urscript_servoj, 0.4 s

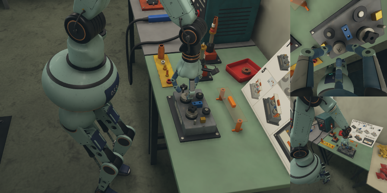R joints 8 17 119 1 36 114, 401 -60 95, 2 -1 -100, -56 -83 -1, 42, tips 0 -29 146, 26 16 146, -25 15 146. Torso joints 287. Base. Camera 505 -887 828, -23 70 -68, 95 31 0
servoj([0.1438, 0.2900, 2.0852, 0.0249, 0.6239, 1.9968])
rq_move(179)
set_thumb([0.000, -0.029, 0.146])
set_index([0.026, 0.016, 0.146])
set_middle([-0.025, 0.015, 0.146])
set_torso([0.287])
set_base([0.000, 0.000, 0.0000])

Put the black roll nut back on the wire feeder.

servoj([0.1044, 0.1540, 2.2416, 0.0449, 0.4290, 1.4465])
rq_move(174)
set_thumb([0.000, -0.031, 0.147])
set_middle([-0.026, 0.015, 0.146])
